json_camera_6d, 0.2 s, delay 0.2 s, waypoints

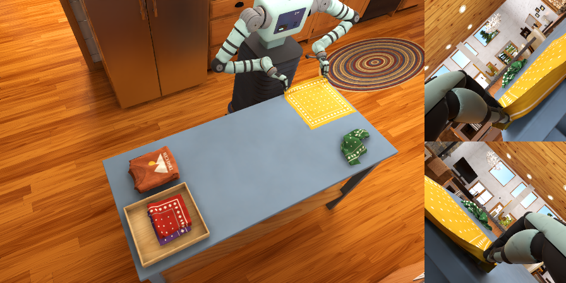R 447 -319 1718, 38 84 38, 52 15 -84, 0, tips 10 40 104, 15 40 105, 3 43 108. L 711 -418 1795, 10 95 30, -18 -28 94, 0, tips 13 -35 106, 15 -42 105, 6 -41 107. Base. Camera 2098, 3 -57 -82
{"right": {"position": [0.447, -0.319, 1.718], "rotation": [0.763, -0.521, 0.383, 0.521, 0.146, -0.841], "gripper": 0.000, "thumb": [0.010, 0.040, 0.104], "index": [0.015, 0.040, 0.105], "middle": [0.003, 0.043, 0.108]}, "left": {"position": [0.711, -0.418, 1.795], "rotation": [-0.978, 0.149, -0.143, -0.181, -0.279, 0.943], "gripper": 0.000, "thumb": [0.013, -0.035, 0.106], "index": [0.015, -0.042, 0.105], "middle": [0.006, -0.041, 0.107]}, "base": [0.000, 0.000, 0.000]}

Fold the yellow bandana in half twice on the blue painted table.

{"right": {"position": [0.450, -0.322, 1.703], "rotation": [0.774, -0.511, 0.374, 0.525, 0.186, -0.831], "gripper": 0.000, "thumb": [0.015, 0.055, 0.098], "index": [0.016, 0.030, 0.100], "middle": [0.004, 0.033, 0.103]}, "left": {"position": [0.715, -0.419, 1.781], "rotation": [-0.976, 0.163, -0.145, -0.192, -0.320, 0.928], "gripper": 0.000, "thumb": [0.014, -0.054, 0.099], "index": [0.016, -0.030, 0.101], "middle": [0.004, -0.033, 0.103]}, "base": [0.000, 0.000, 0.000]}
